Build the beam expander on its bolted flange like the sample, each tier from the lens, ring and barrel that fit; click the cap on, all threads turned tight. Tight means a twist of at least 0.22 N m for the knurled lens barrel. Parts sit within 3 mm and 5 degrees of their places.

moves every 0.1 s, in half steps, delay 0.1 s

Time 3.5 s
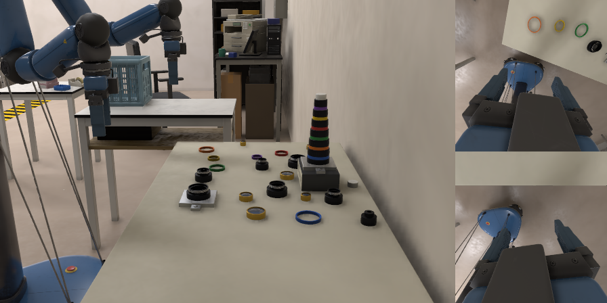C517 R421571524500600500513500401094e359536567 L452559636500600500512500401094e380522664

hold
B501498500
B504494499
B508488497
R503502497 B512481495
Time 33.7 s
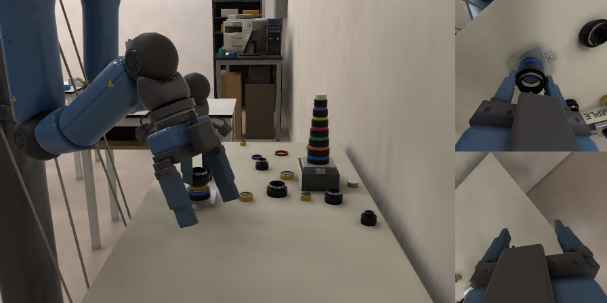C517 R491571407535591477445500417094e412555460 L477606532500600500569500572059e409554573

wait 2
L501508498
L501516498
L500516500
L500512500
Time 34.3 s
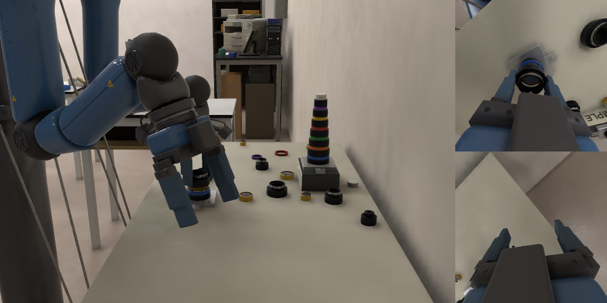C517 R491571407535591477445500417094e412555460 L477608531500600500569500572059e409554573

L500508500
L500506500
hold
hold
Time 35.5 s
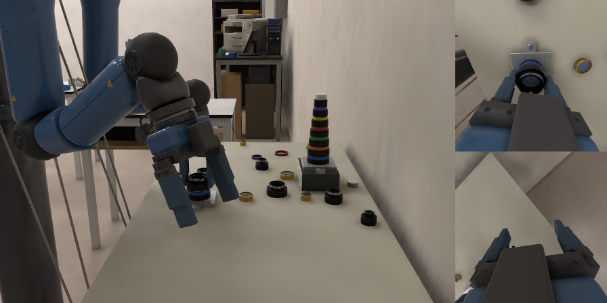C517 R491571407535591477445500417094e412555460 L477610531500600500589500454059e409554573

L500502500500610500500
L500502500500610500500
L500502500500610500500
L500502500500610500500
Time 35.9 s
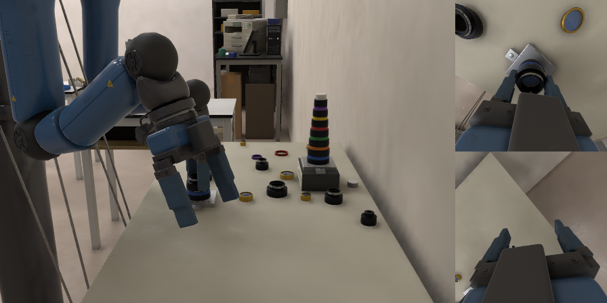C517 R491571407535591477445500417094e412555460 L477610531500600500525500403059e409554573

L500502500500610500500
L500502500500610500500
L500502500500610500500
L500502500500610500500
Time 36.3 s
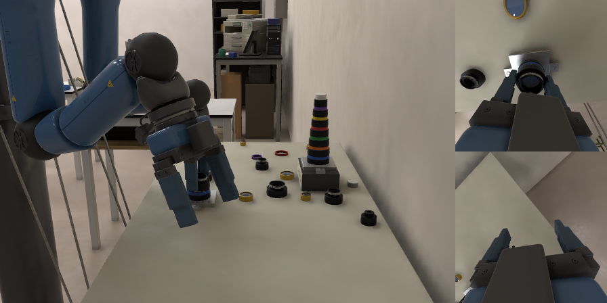C517 R491571407535591477445500417094e412555460 L477610531500600500445500416059e409554573

L501502498500610500500
L501502498500608500500
L500502500500610500500
L500502500500610500500
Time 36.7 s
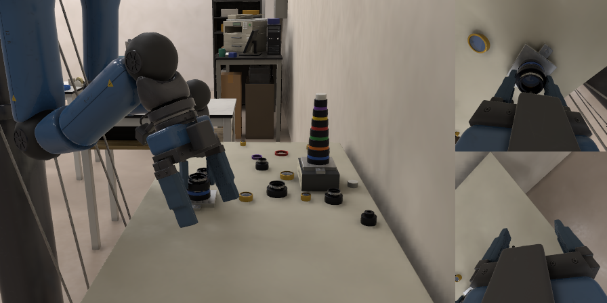C517 R491571407535591477445500417094e412555460 L477610531500600500401500484059e409554573

L500502500500610500500
L500502500500610500500
L501502498500610500500
L501502498500610500500
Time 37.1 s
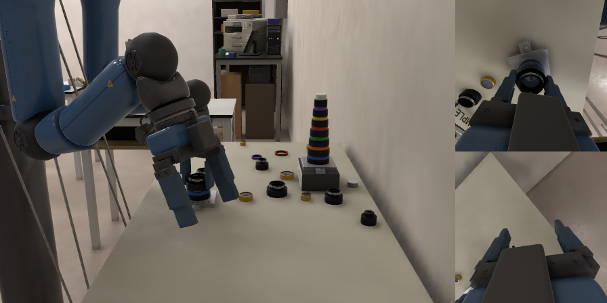C517 R491571407535591477445500417094e412555460 L477610531500600500422500563059e409554573

L500502500500610500500
L500502500500610500500
L500502500500610500500
L500502500500602500500
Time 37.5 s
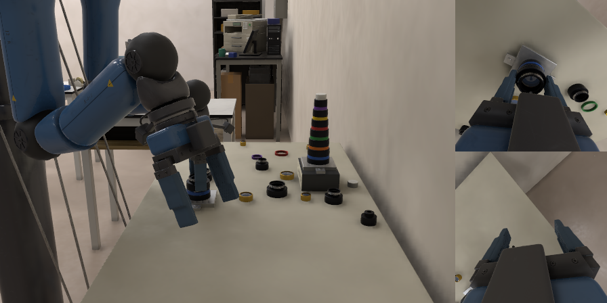C517 R491571407535591477445500417094e412555460 L477610531500600500495500600059e409554573

L500502500500564500500
hold
L500502500500504500500
hold
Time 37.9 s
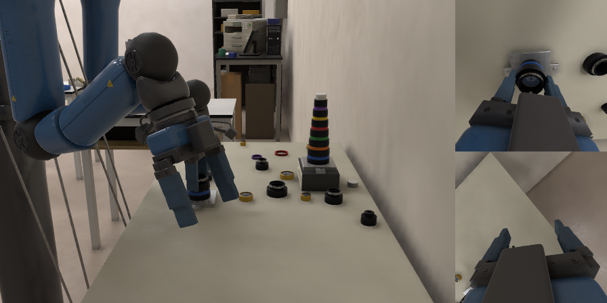C517 R491571407535591477445500417094e412555460 L477610531500600500533500594059e409554573

L500502500500500500510
L500502500500500500508
hold
hold
hold
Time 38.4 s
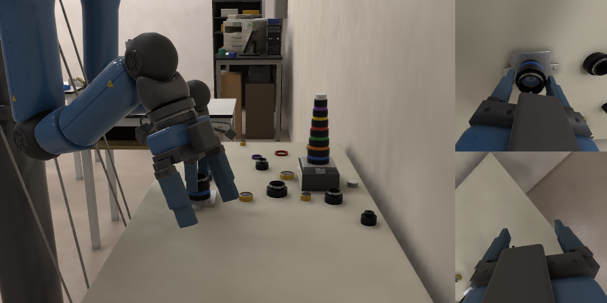C517 R491571407535591477445500417094e412555460 L477610531500600500533500594067e409554573

hold
L500498500500492500500
L500498500500454500500
L500500500500412500500
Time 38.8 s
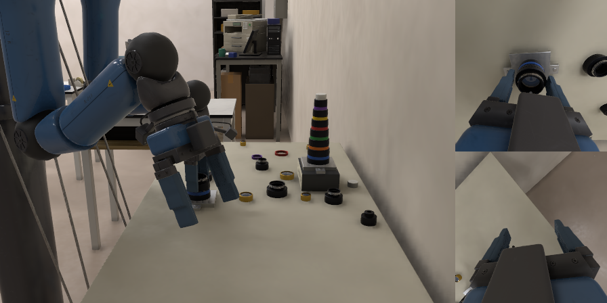C517 R491571407535591477445500417094e412555460 L477610531500600500518500598067e409554573

L500500500500394500500
L500500500500392500500
L500500500500392500500
L500500500500392500500
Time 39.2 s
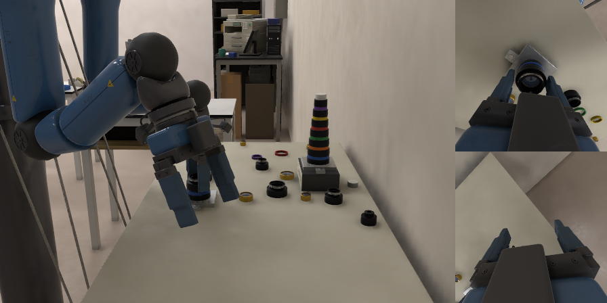C517 R491571407535591477445500417094e412555460 L477610531500600500440500580067e409554573

L500500500500392500500
L500500500500392500500
L500498500500392500500
L498498499500392500500
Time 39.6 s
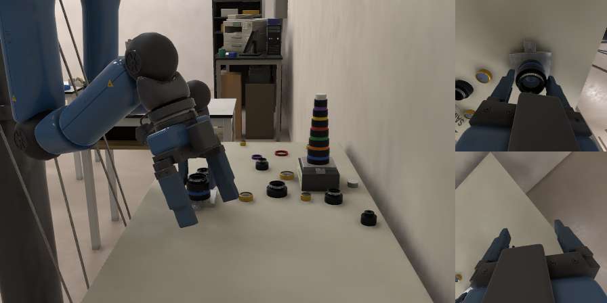C517 R491571407535591477445500417094e412555460 L477610531500600500400500510067e409554573

L498500499500392500500
L500500500500392500500
L500500500500392500500
L500500500500390500500
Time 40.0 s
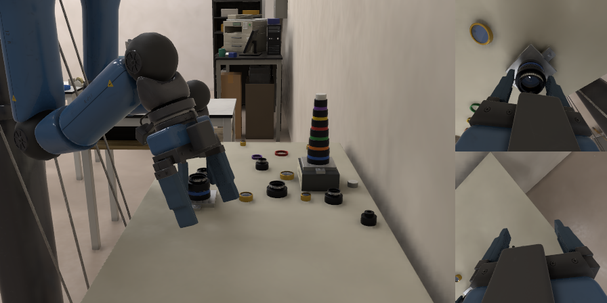C517 R491571407535591477445500417094e412555460 L477610531500600500426500433067e409554573

L500500500500390500500
L500500500500392500500
L500500500500392500500
L500498500500392500500
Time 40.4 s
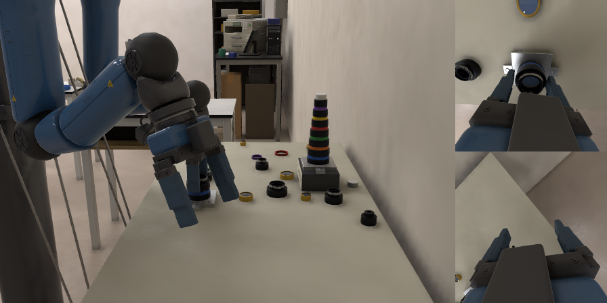C517 R491571407535591477445500417094e412555460 L477610531500600500501500400067e409554573

L500498500500392500500
L500500500500392500500
L500500500500390500500
L500500500500390500500
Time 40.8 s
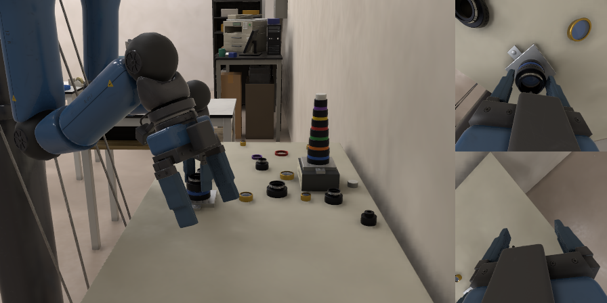C517 R491571407535591477445500417094e412555460 L477610531500600500575500434067e410554573

L500500500500392500500
L500500500500392500500
L500500500501392498500
L500500500501392498500
